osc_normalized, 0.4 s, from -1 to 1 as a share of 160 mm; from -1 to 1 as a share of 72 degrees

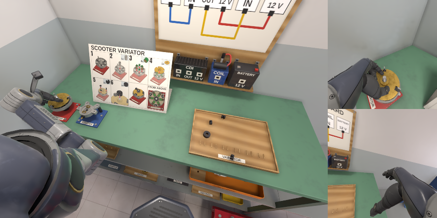R 338 -408 1130, 46 15 -87, 81 -46 36, 96, tips 15 -12 123, 21 106 124, 4 106 125, -13 107 122, -28 104 102. L 402 681 893, 54 -8 -84, -15 -99 0, 23, tips 15 -21 124, 15 -73 126, 7 -44 65, -10 -41 58, -22 -41 52. Base. Head 18 52. Camera 104 24 1423, 59 19 -78, 31 -95 0

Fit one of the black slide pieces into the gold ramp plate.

[0.000, 0.000, 0.000, 0.000, 0.000, 0.000, -1.00, 0.000, 0.000, 0.000, 0.000, 0.000, 0.000, 0.000, 0.000, 0.000, 0.000, 0.000, 0.000, 0.000, 0.000, 0.000, 0.002, -0.008, 0.066, 0.000, 0.001, -0.007, 0.67, -0.001, -0.030, 0.000, 0.000, 0.032, 0.001, -0.006, 0.000, 0.032, 0.001, -0.003, 0.042, 0.000, 0.002, 0.039, 0.000, 0.000, 0.000, 0.000, 0.000]
